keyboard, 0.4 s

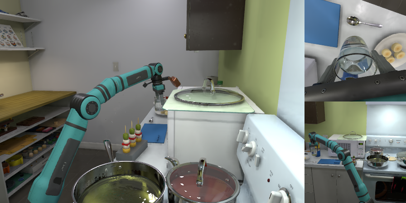R 50 346 1454, 15 99 5, -29 0 96, 80. Base. Camera 491, 0 23 97, 100 2 0

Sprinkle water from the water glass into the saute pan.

> d13 f44 w21 q1 x10
